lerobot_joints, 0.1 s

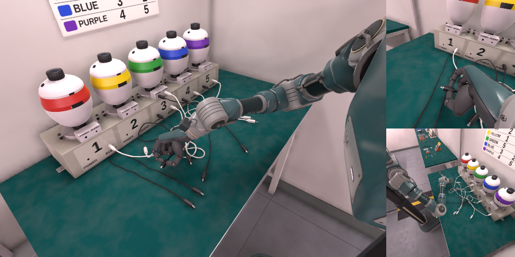R joints 24 44 -48 118 -157 60 -103, 499 -55 43, 7 46 -88, 99 -15 0, 1, tips 17 34 107, 21 55 108, 7 44 63, -10 42 56, -22 41 51. Torso joints 704. Base. Camera 221 305 538, 34 -70 -62, -91 -41 -3
{"j1.pos": 24.3, "j2.pos": 43.6, "j3.pos": -47.7, "j4.pos": 118.2, "j5.pos": -157.4, "j6.pos": 59.8, "j7.pos": -103.4, "grip.pos": 1, "thumb_x.pos": 17.5, "thumb_y.pos": 33.8, "thumb_z.pos": 106.8, "index_x.pos": 21.2, "index_y.pos": 55.4, "index_z.pos": 107.9, "middle_x.pos": 6.6, "middle_y.pos": 44.3, "middle_z.pos": 63.0, "ring_x.pos": -9.8, "ring_y.pos": 42.2, "ring_z.pos": 55.9, "little_x.pos": -21.9, "little_y.pos": 41.2, "little_z.pos": 50.9, "t1.pos": 703.6, "forward.pos": 0.0, "left.pos": 0.0, "turn_left.pos": 0.0}

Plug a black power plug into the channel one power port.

{"j1.pos": 24.4, "j2.pos": 43.5, "j3.pos": -47.7, "j4.pos": 117.9, "j5.pos": -157.3, "j6.pos": 59.7, "j7.pos": -103.5, "grip.pos": 0, "thumb_x.pos": 18.9, "thumb_y.pos": 44.8, "thumb_z.pos": 100.9, "index_x.pos": 20.8, "index_y.pos": 44.9, "index_z.pos": 102.1, "middle_x.pos": 6.6, "middle_y.pos": 44.4, "middle_z.pos": 62.9, "ring_x.pos": -9.9, "ring_y.pos": 42.1, "ring_z.pos": 56.4, "little_x.pos": -21.4, "little_y.pos": 41.0, "little_z.pos": 51.3, "t1.pos": 703.6, "forward.pos": 7.8, "left.pos": -2.6, "turn_left.pos": 1.9}
